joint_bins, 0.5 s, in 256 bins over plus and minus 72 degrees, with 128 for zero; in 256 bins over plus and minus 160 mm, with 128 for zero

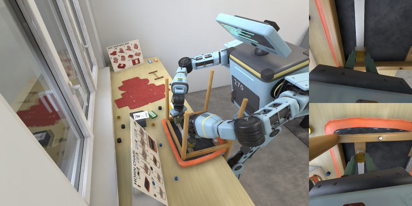R joints 95 25 -101 90 78 -74 146, 480 -104 75, 0 0 -100, -98 -21 0, 27. L joints 107 23 -118 92 88 -61 -33, 474 119 75, 0 0 -100, -98 22 0, 27. Torso joints 472. Base. Camera 778 720 945, -13 -77 -62, -98 21 -6

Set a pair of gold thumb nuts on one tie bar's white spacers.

127 128 129 128 127 128 139 1 128 128 128 128 128 128 116 0 128 128 128 128
